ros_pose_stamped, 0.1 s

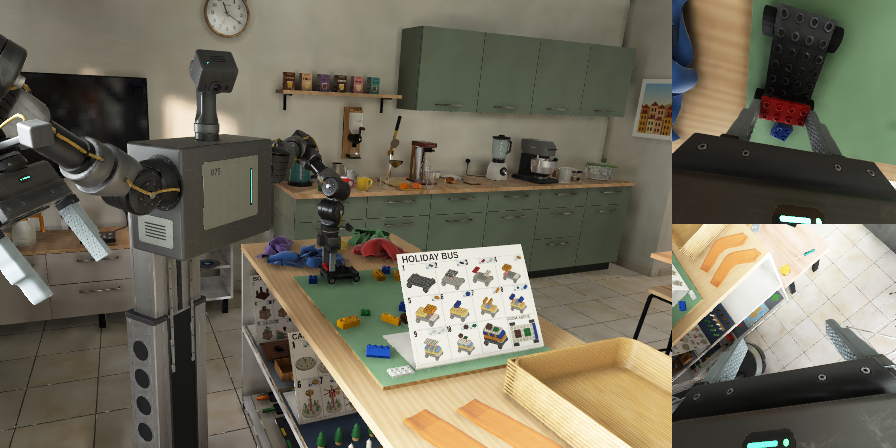R 456 -672 490, 49 27 -83, 40 -91 -6, 110. L 129 548 73, 0 1 -100, 76 -65 0, 63. Base. Camera 975 -1013 702, -45 85 -26, 88 48 5
right_pose: {position: {x: 0.4561, y: -0.6718, z: 0.4899}, orientation: {x: -0.938, y: -0.190, z: -0.277, w: 0.087}}
right_gripper: {position: 0.1100}
left_pose: {position: {x: 0.1293, y: 0.5478, z: 0.0726}, orientation: {x: -0.909, y: -0.417, z: -0.001, w: 0.003}}
left_gripper: {position: 0.0627}
base: {forward: 0.0000, left: 0.0000, turn_left: 0.000}

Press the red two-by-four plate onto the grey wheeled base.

right_pose: {position: {x: 0.4561, y: -0.6720, z: 0.4898}, orientation: {x: -0.938, y: -0.190, z: -0.277, w: 0.087}}
left_pose: {position: {x: 0.1284, y: 0.5460, z: 0.0700}, orientation: {x: -0.909, y: -0.417, z: -0.001, w: 0.003}}
left_gripper: {position: 0.0527}
base: {forward: -0.0001, left: 0.0000, turn_left: 0.000}
